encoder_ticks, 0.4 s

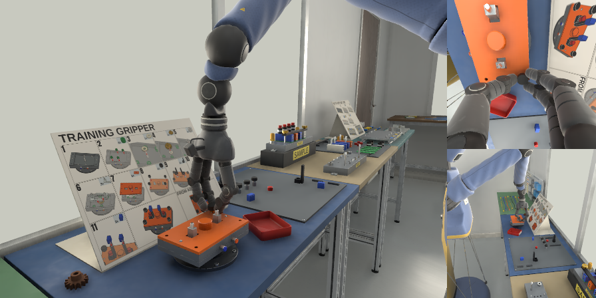R joints 125 2 -127 115 -46 17 -154, 619 107 80, 4 -1 -100, 99 -13 4, 13, tips 0 -19 177, 15 17 178, -15 15 179. Torso joints 663. Base. Camera 185 646 342, 59 -79 -19, -80 -60 -1
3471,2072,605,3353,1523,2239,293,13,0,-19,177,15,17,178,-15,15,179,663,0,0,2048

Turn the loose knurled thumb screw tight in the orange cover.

3463,2075,615,3349,1508,2239,375,0,0,-3,171,15,6,174,-15,3,174,663,0,0,2048
